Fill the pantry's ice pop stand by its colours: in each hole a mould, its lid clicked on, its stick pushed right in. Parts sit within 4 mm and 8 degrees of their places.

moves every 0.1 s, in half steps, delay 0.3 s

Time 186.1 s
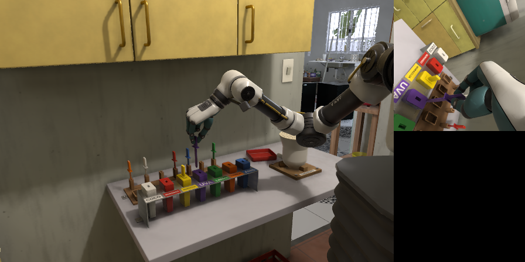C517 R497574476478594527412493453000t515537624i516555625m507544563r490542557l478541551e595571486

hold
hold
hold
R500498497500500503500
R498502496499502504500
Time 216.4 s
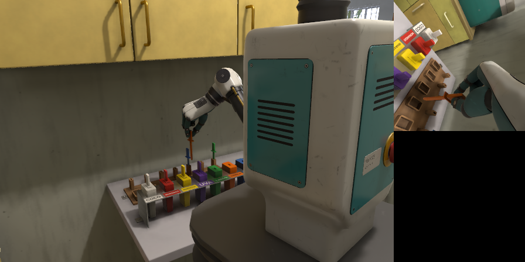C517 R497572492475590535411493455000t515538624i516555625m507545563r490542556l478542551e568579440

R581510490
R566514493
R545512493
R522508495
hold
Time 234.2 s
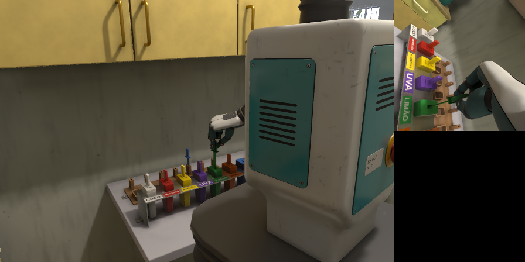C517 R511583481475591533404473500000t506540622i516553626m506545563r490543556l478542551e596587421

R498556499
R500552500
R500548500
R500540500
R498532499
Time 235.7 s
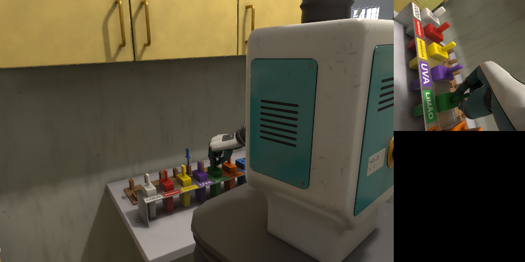C517 R511598480478590537405472512000t504542621i517553626m506545563r490543556l478542551e589594406

R498532499t513518494i505475488
R498538499t513519493i505474487
R498538499
hold
R499536502494500495500
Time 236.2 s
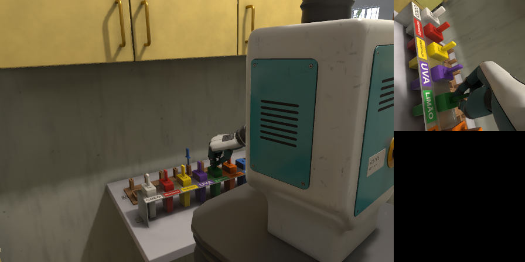C517 R511598481478590538405471512000t503542621i516552626m506545563r490543556l478542551e589594406

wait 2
R499526502t507509498i502486495
R499514502t500501500i500500501
R497504500t500498500i500502500
R496494502t501495500i500503499
R497476500t505487502i499512499m500500502r500499502l500499501
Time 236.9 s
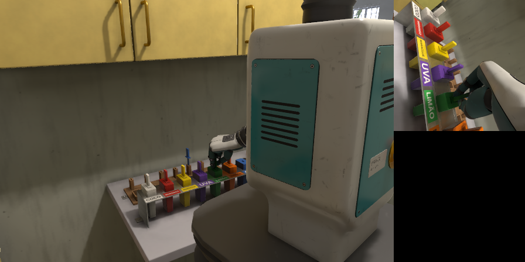C517 R511598480478590537405472512000t502543620i516554626m506545563r490543556l478542551e589594406

R497460500t509481503i498517499m500501504r500498504l501498505
R495436503500498500500t510487503i499513500m500499507r500499503l500499503
R490422512500496497500t507496502i499504500m500499504r500499506l501498503
R476422538502486494500t504501501i500499500m500498505r500499505l501498503
R463442563502476491500i500498500m500499504r500499505
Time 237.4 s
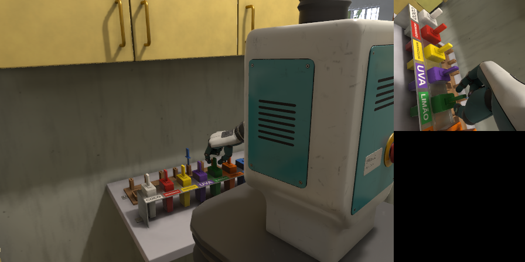C517 R511593481479591536404474512018t510525623i515570625m506545567r490541560l478540555e588593410

R453472581502468488500r500500502
R451496587503466487500t501500500m500500502r500500502l500500502
R451516584505464488500m500501502r500500501
R453522581505464488500
R453526581505464488500l500501501
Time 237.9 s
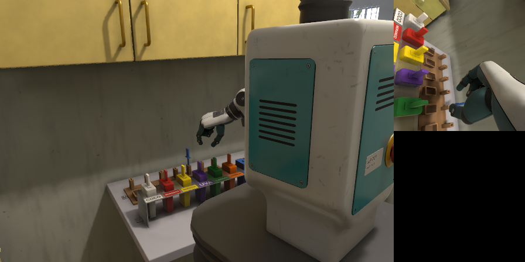C517 R503582496480592533402481493015t514526624i515569625m506543573r490540565l479538558e575585431

R453524581505466488500
R455524575503470490500
R461522569503474490500
R467520558504478493500
R473516548502482494500
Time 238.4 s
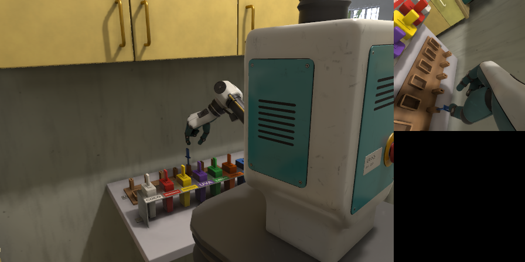C517 R492588515479593529407490465016t515526624i515569625m507544574r490540566l478539560e556571446

R481510529503490497500
R491502511501496498500
hold
hold
hold
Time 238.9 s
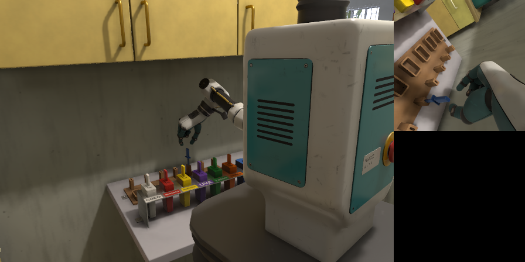C517 R486592526479594528412495453016t515526624i515569625m507544574r490540566l478539560e545556454

hold
hold
R501498496
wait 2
R501496496
hold
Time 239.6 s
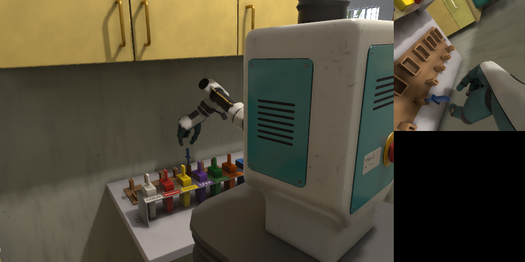C517 R486592526480594528412495454016t515526624i515569625m507544574r490540566l478539560e545557454

hold
R503514497t500505500i500496500
R503534497
R503546497i500495500
R500538497t500504500i500495500
R500524497t500504500i500495500
R500512497t500504500i500495500
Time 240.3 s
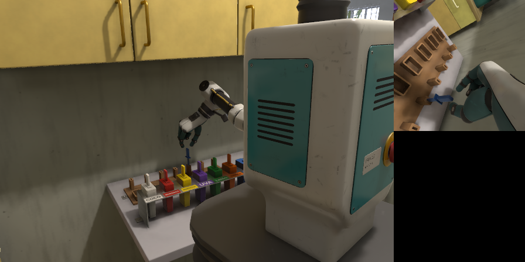C517 R487597526480594528412495454010t515530624i515566625m507544574r490540566l478539560e546558453

Rt500504500i501495500
Rt500504500i501495500
Rt500504500i501495500
Rt500504500i500495500
Rt500504498i500495498m500500499l500500499
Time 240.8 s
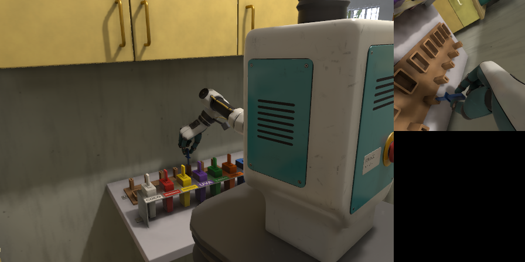C517 R487602526480594528412495454000t515535624i516558626m507544575r490540566l478539560e545558453

R501492496t501510496i501490495m500500497r500500497l501500497
R501478496t502515494i503486494
R500456497t502514495i502487495m500500497r500500497l501501497
R500424497m500500497r500500497l501500498
R504400495m500500497r500500497l500500498
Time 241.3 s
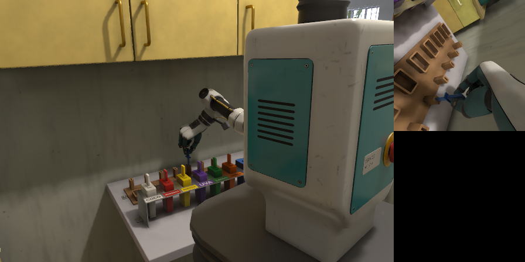C517 R487601526480594528412495454000t515537624i516555625m507544573r490540564l479539558e546558453

R525398482m500500497r500500497l500500498
R552416466499502502500
R581444450m500500497r500501497l500501498
R599460442
R607470435m500500497l500501498
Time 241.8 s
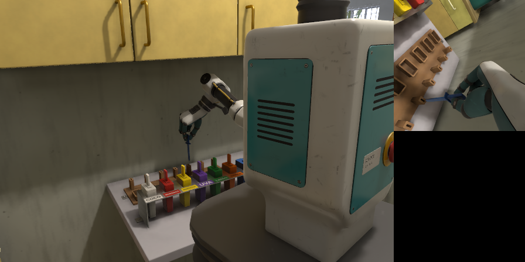C517 R489583524480594528411495454000t515538624i516555625m507544568r490540560l479540554e550559454

R608474434m500500497r500501498l500501498
R608480434
R605486434497500500500
R595492439m500501499r499502499
R585498446
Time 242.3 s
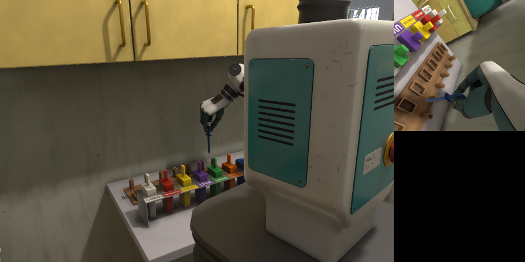C517 R513574511479593529411494455000t515538624i516555625m507544564r490541557l478541551e581568451

R573502454
R562504461
R544502469
R523500482
hold
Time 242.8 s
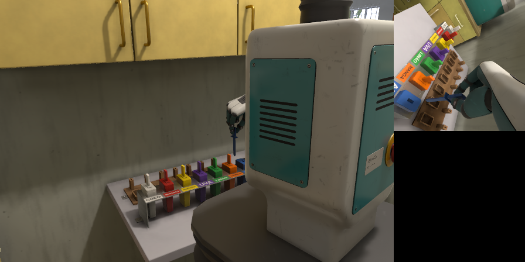C517 R534574499479594528411494455000t515538624i516555625m507545563r490543556l478542551e621549446

hold
hold
hold
hold
hold
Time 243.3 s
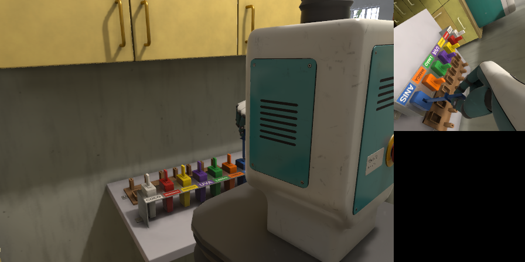C517 R538574496479594528411493455000t515538624i516555625m507545563r490543556l478542551e628539445

R497498500
R497498500500502500500
hold
hold
R497496497
hold
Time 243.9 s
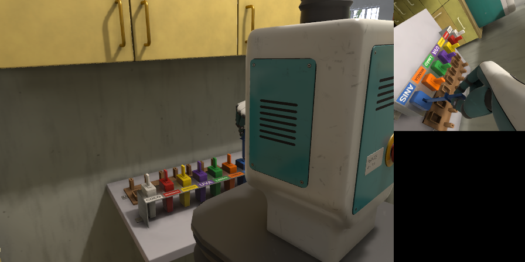C517 R538574496479594528411493455000t515538624i516555625m507545563r490543556l478542551e628539445

R497498497500498503500
R498502499
R500508500500498503500
R498514499
R498522499
R497530497
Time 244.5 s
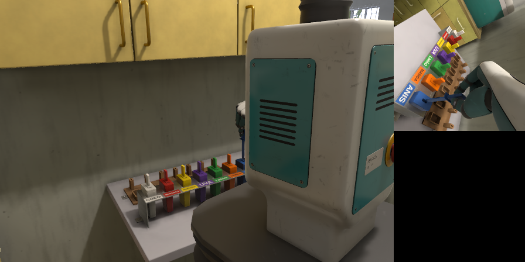C517 R538576496477593527411492455000t515538624i516555625m507545563r490543556l478542551e628539445

R498524499
hold
hold
hold
R497510500
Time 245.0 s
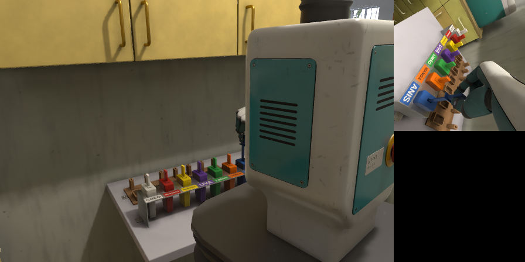C517 R538580496477593528411491454000t515538624i516555625m507545563r490543556l478542551e628542443

R496520499
R496534499
R497542500
R500548500
R500550500
R498548499
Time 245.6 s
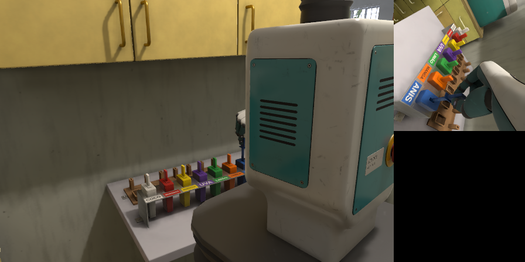C517 R538585496477593528411491454000t514538624i516555625m507545563r490543556l478542551e626548442

R498546499
R498536499
R498528499
hold
hold
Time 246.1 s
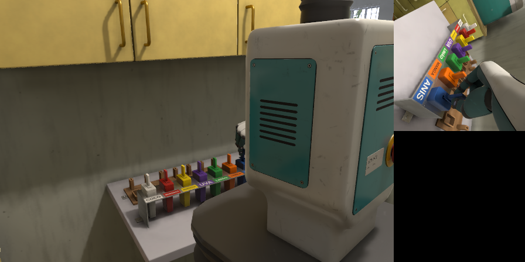C517 R538595496477593528411491454000t514538624i516555625m507545563r490543556l478542551e623556439

hold
R499508502t503509497i502490496
R500502500t501503499i501497499
R500498500t500499500i500501500
R498492499t500497500i500503500
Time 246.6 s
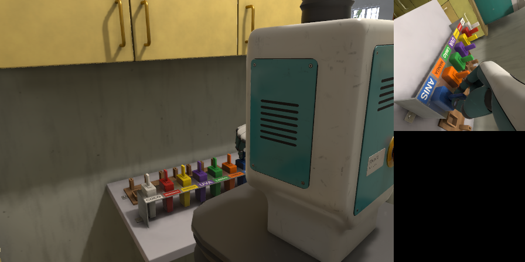C517 R538596496477593528411491454000t514538623i516555625m507545563r490543556l478542551e623557439

R497484500t500495500i499504500
R497472497t501482500i499518499m500498503r500498504l500498504
R497458495t501472501i499528500m500497505r500499504l500499503
R495446488500498500500t501467501i499534500m500500506r500498507l501498506
R488444471500494500500t500468499i500531499m500500506l501499504
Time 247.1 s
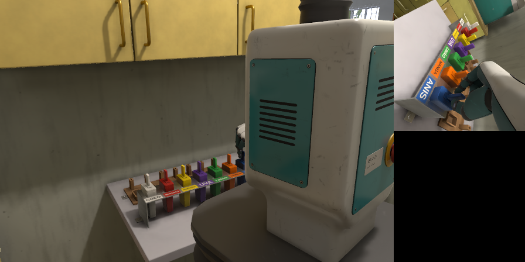C517 R538594496477593527411491455009t514530624i516563625m507545563r490542557l478541552e624555440

R481448451500490500500m499501506r500500503l500500503
R478456439500482500500r500500502l500500502
R478462439499476502500m500500503r500500502
R478466442499472502500i500501500r500500502
R478468445500472500500l501500501
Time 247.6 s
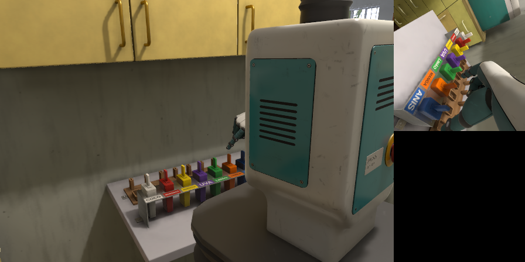C517 R535582488476593526414492449071t515489623i515605624m506544573r490541564l478539558e629543442

R480468446500472500500r500500501
R480470449498474499500
R484476457498480499500
R487482468500486500500
R491488482
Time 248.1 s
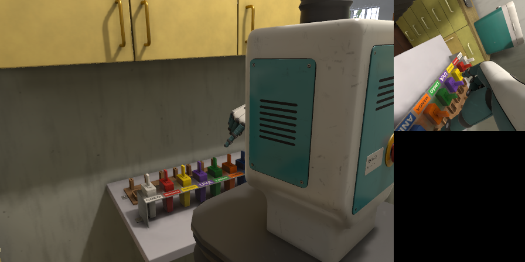C517 R530575475470593520428491431072t515488623i515606624m506543574r490540566l479539560e626544444

R496494492
hold
R498498499
hold
hold
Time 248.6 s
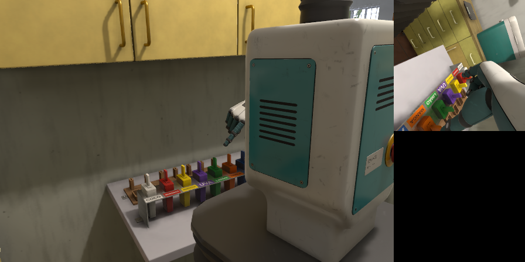C517 R529573471469593518432491427072t515488623i515606624m506543574r490540566l479539560e625546444

hold
R496498499
hold
R496498499
hold
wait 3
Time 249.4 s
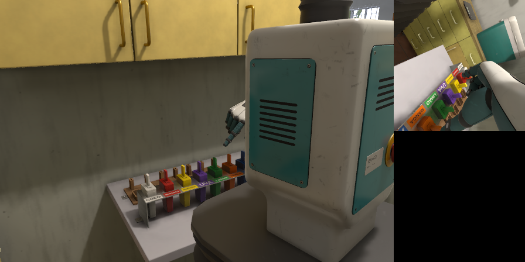C517 R529573471469593518432491427072t515488623i515606624m506543574r490540566l479539560e624547444

hold
hold
hold
hold
hold
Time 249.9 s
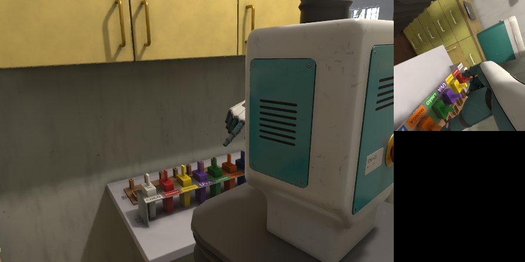C517 R529573471469593518432491427072t515488623i515606624m506543574r490540566l479539560e624547444

hold
hold
hold
hold
hold
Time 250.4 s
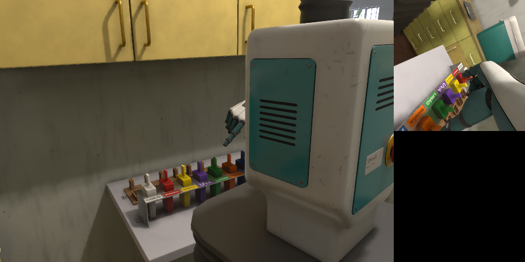C517 R529573471469593518432491427072t515488623i515606624m506543574r490540566l479539560e624547444

done
